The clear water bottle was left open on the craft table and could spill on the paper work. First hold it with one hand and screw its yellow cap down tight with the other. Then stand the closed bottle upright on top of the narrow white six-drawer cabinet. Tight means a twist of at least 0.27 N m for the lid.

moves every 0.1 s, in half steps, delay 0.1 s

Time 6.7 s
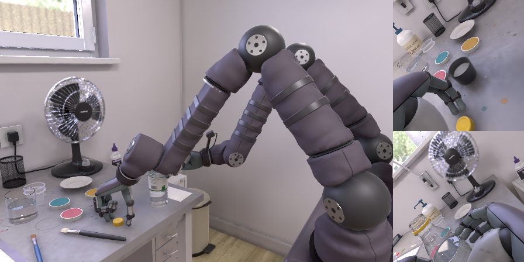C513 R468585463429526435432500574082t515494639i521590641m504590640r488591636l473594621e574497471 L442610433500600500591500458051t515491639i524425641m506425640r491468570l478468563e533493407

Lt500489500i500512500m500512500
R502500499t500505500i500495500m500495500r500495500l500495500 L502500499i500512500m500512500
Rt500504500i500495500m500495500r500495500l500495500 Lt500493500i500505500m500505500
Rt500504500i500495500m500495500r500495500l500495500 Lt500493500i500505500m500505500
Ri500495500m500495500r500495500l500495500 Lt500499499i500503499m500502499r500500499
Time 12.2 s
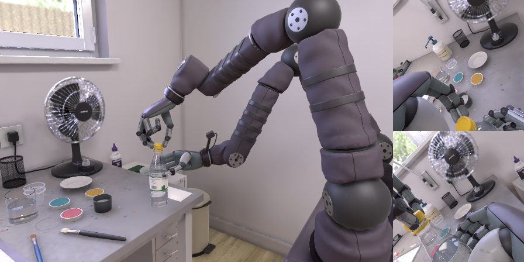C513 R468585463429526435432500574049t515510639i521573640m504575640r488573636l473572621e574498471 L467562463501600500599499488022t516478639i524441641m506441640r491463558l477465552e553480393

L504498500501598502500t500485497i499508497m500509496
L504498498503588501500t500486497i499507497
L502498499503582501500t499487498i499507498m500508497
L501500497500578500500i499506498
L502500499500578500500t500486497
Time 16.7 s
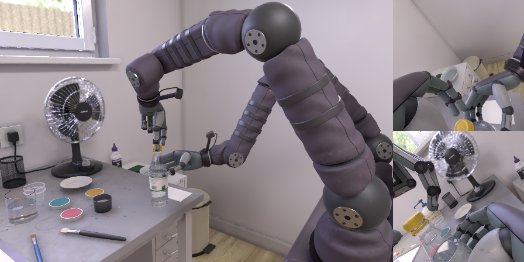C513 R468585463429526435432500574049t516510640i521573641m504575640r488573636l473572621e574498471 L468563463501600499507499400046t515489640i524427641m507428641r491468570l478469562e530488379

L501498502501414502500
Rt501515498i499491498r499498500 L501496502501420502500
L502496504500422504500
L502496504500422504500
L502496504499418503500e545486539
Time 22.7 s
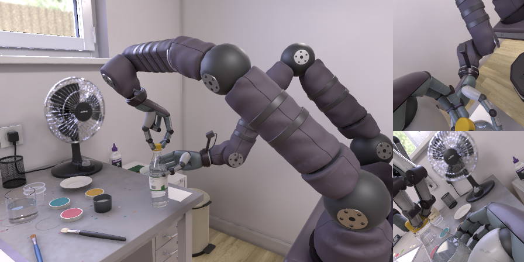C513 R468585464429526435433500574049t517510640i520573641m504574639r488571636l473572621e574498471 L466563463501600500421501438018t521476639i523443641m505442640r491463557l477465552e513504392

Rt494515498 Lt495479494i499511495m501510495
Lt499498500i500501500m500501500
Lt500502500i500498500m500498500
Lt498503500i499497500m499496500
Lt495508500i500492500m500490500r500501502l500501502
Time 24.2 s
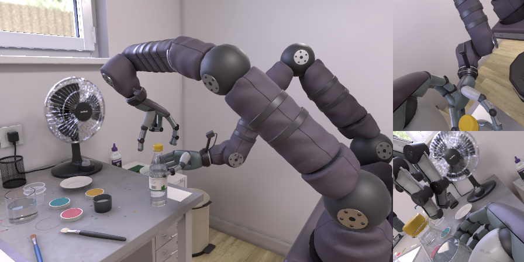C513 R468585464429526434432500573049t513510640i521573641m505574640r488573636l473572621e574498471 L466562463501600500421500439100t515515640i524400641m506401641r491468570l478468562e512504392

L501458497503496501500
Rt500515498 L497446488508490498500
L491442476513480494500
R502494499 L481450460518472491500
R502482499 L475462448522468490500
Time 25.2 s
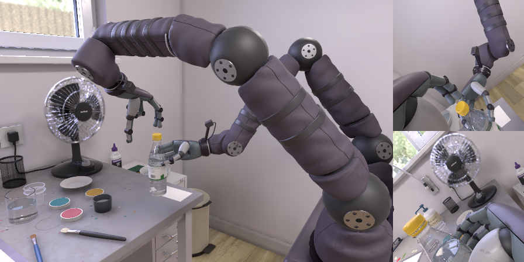C513 R466575468428526436433500575049t514510640i521573641m505575640r488573636l473572621e580494472 L458548448506597523446523419100t515515639i524400641m506401641r491468570l478468562e517498375

R474470614501518502500e499508525 L467494434522466490500
R472484617500518500500e488516526 L468494433522466490500
R472492619500518500500e481524529 L468492433522466490500
R473494621500518500500t503515498i499492498e478526528 L470492432522466490500
R473496621501518502500 L470492432522466490500
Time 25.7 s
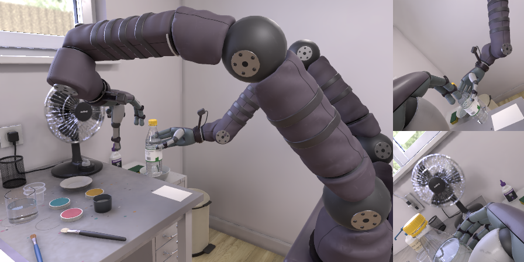C513 R459571494420526446444500583049t514510640i521573641m505575640r488573636l473572621e581495478 L450547434506591540471540413100t515515639i524400641m506401641r491468570l478468562e520496363

R473498621498518501500 L471494434522466490500
R471496622498520501500 L470494437522466490500
R473500621500520500500 L476494445518470491500
R472506619501520502500 L482494458514478493500
R473518617501518502500e458554524 L490494474509486496500
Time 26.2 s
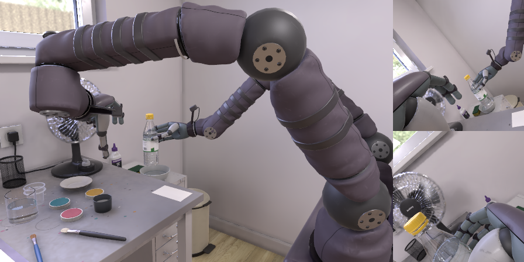C513 R452571521413526457456500590049t515510640i520573641m504575640r487573636l473572621e576501485 L443546421501583555496555417100t515515639i524400641m506401641r491468570l478468562e525495355

R474532614500518500500 L496498486
R474550605500518500500
R478566594500520500500
R482580584500520500500
R484588569500518500500
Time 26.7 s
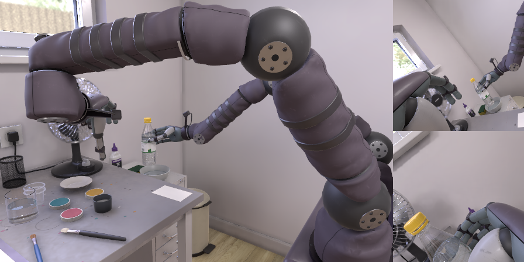C513 R445581545409526469468500595049t515510640i520573641m504575640r487573636l473572621e566515491 L442545419499582557501557418100t515515639i524400641m506401641r491468570l478468562e526494353

R487586557501516502500
R492576544501514502500
R495556531501512502500e469562495
R497538521500508500500
R499520512
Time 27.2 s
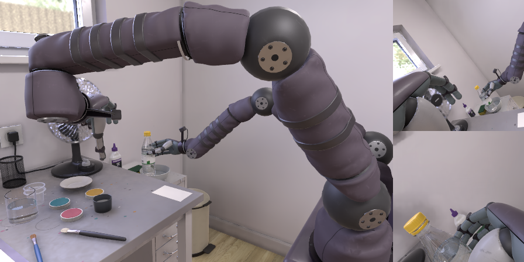C513 R443598557406526479478500598049t515510640i520573641m504575640r487573636l473572621e557532494 L442545419499582557501557418100t515515639i524400641m506401641r491468570l478468562e526494353

hold
R504500503500502500500
hold
R502498499 L503498501
hold
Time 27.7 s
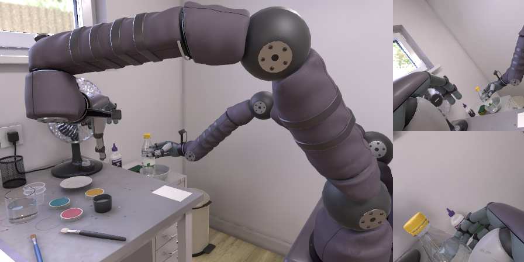C513 R442600558405526481480500598049t515510640i520573641m504575640r487573636l473572621e556536493 L442545419500582557501557418100t515515639i524400641m506401641r491468570l478468562e526494353

R503502501
R506512504
R507526506
R507540506
R506548504501500502500
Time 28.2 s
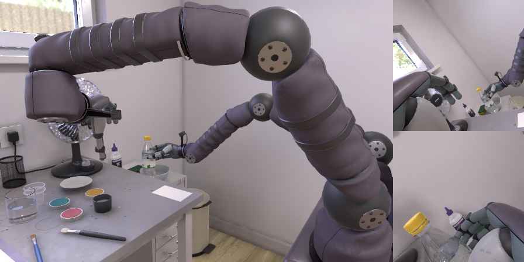C513 R443604559405526481480500598049t515510640i520573641m504575640r487573636l473572621e555537494 L442545419500582557501557418100t515515639i524400641m506401641r491468570l478468562e525494353

R506550504
R504546503
R503540501
R503532501
R503524501
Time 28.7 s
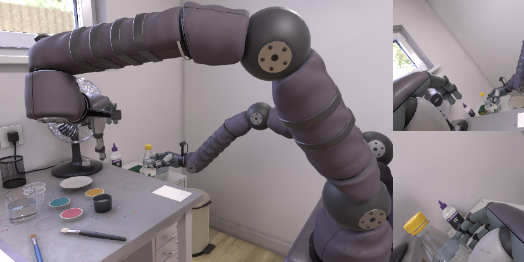C513 R443615559405526481480499598049t515510640i520573641m504575640r487573636l473572621e554546496 L442545419500582557501557418100t515515639i524400641m506401641r491468570l478468562e526494353

R502516499
R502510499
R502506499
hold
R504502500
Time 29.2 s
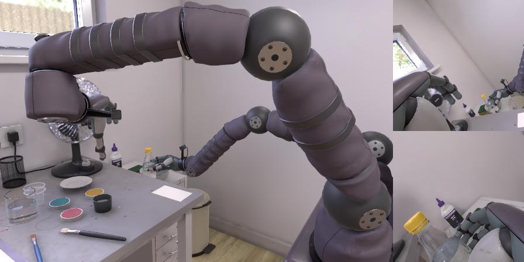C513 R443618559405526481480499598049t516510640i520573641m505575640r488572636l473572621e553549497 L442545419500582557501557418100t515515639i524400641m506401641r491468570l478468562e526494353

hold
hold
hold
R503500501t500508499i500495499m499498499
R503498501498498501500t500501500i500499500m500499500r500500499
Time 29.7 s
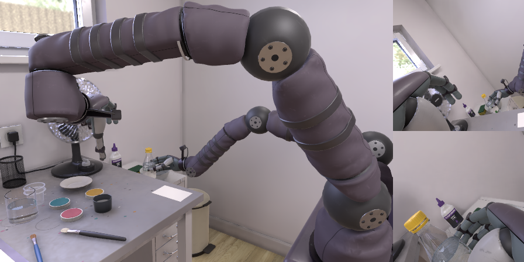C513 R443618559405526481480499598049t517510640i521573641m505574640r488572636l473572621e553549497 L442545419500582557501557418100t515515639i524400641m506401641r491468570l478468562e525494353

Rt499498500i500502500m500502500r500502500l500502500
R503496501t499496500i500504500m501504500r500505500l500505500
R502496499500500500500t499492500i500510500m500510500r500512500l500514500
R503496501t499479499i500520499m500520500r500521500l500524500
R507494501t499475498i500521499m499519500r500522500l500520500e498498496
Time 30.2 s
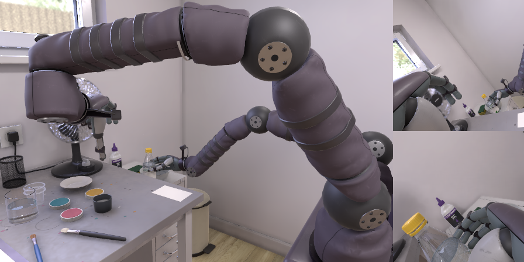C513 R443618559405525480479500598067t516501640i521582641m505583640r488582636l473583621e554549497 L442545419500582557501557418100t515515639i524400641m506401641r491468570l478468562e525495353

R515492504t499486499i500513499l500510500e500492496
R529486506t499498500m500504500l500504500
R546480509t500503501l500504500
R563470512
R576458515
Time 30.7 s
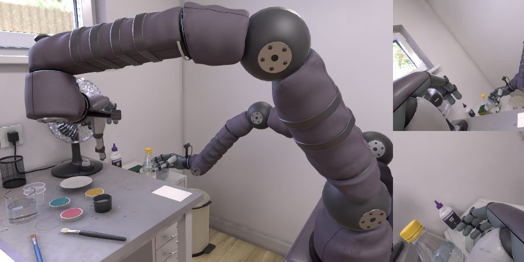C513 R449616560405525480479500598100t515484639i521599640m504599640r488600636l473602621e555545497 L442545419500582557501557418100t515515639i524400641m506401641r491468570l478468562e525495353

R586446517
R593434518
R590426517
R583424516e552420506
R569434514
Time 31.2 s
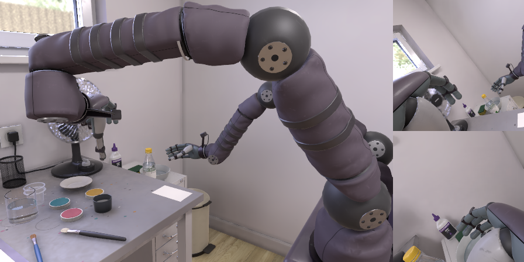C513 R467603564405525481480500598100t515484640i521600640m504599640r488600636l473603621e564527501 L442545419500582557501557418100t515515639i524400641m506401641r491468570l478468562e525495353

R556444511
R539460508
R527474505
R514486502
hold
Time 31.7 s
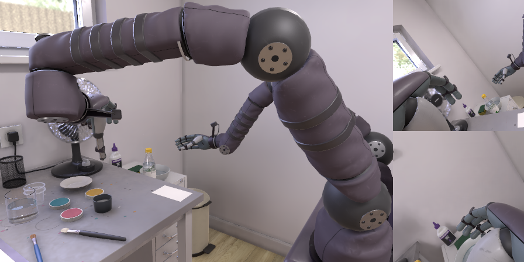C513 R477593566405525480479500598100t515484640i521600640m504599640r488600636l473603621e572516501 L442545419500582557501557418100t515515639i524400641m506401641r491468570l478468562e525495353

hold
hold
hold
hold
hold
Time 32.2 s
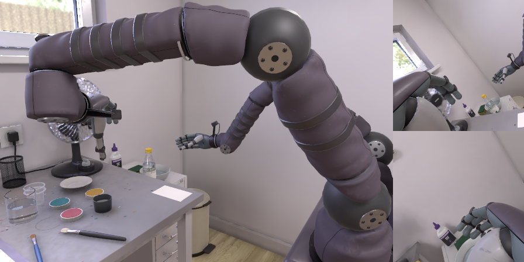C513 R477593566405525480479500598100t515484640i521600640m504599640r488600636l473603621e573515501 L442545419500582557501557418100t515515639i524400641m506401641r491468570l478468562e525495353

hold
hold
hold
hold
hold
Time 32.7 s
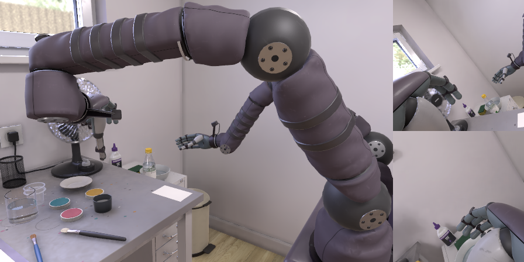C513 R477593566405525480479500598100t515484640i521600640m504599640r488600636l473603621e573515501 L442545419500582557501557418100t515515639i524400641m506401641r491468570l478468562e525495353

done
